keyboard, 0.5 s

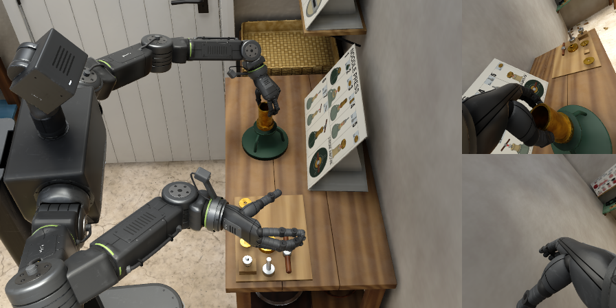R 70 847 579, 94 4 35, 35 -2 -94, 81, tips 13 -10 103, 18 89 104, 3 90 105, -11 90 102, -24 88 86. L 63 1302 1302, 0 100 -1, -64 1 77, 44, tips 11 -8 104, 20 -65 105, 5 -65 105, -8 -36 47, -18 -35 42. Base. Camera 1473, -3 76 65, 100 4 0

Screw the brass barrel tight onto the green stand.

R> a1 L> a2 w2 q44 z8 thumb 1 2 0 index 0 -6 0 middle 0 -5 0 ring 0 1 7 little 0 2 4
